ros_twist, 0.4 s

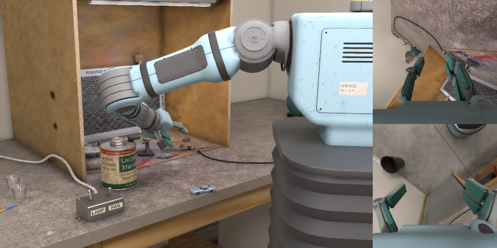R 521 -387 1066, 0 0 -100, 0 100 0, 120. L 436 430 997, 80 -36 -48, 5 84 -55, 49. Camera -885 245 1353, 97 11 -23, 11 -99 0

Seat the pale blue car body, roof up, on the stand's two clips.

right_twist: {linear: {x: 0.000, y: 0.000, z: 0.000}, angular: {x: 0.00, y: 0.00, z: 0.00}}
right_gripper: {position: 0.120}
left_twist: {linear: {x: -0.120, y: -0.091, z: -0.077}, angular: {x: 0.86, y: -0.25, z: -1.02}}
left_gripper: {position: 0.049}
